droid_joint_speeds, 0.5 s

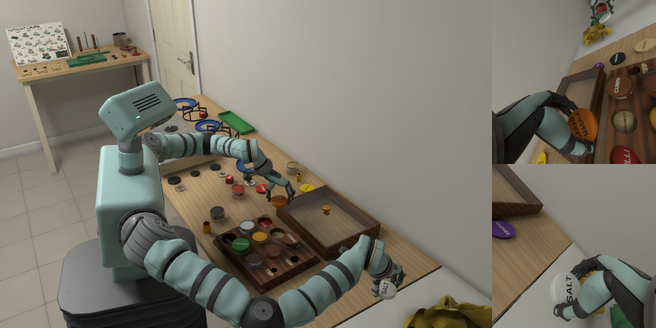R joints 57 60 -36 77 89 -73 27, 631 -339 115, 0 0 -100, 97 26 0, 52, tips 13 7 105, 20 72 106, 6 71 105. L joints 59 48 -44 119 79 -101 79, 484 100 130, 0 0 -100, -92 39 0, 51, tips 13 -6 105, 21 -71 106, 5 -70 105. Torso joints 254. Base. Camera 117 -1016 969, 19 84 -51, 97 -25 -4

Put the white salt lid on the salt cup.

[0.00, 0.00, 0.00, 0.00, 0.00, 0.00, 0.00, 0.54, 0.000, 0.000, 0.000, 0.000, 0.000, 0.000, 0.000, 0.000, 0.000, 0.24, -0.49, -0.33, 0.01, -0.09, -0.18, 0.29, 0.54, 0.000, 0.000, 0.000, -0.002, 0.002, -0.001, 0.000, 0.000, 0.000, 0.000, 0.000, 0.000, 0.000]
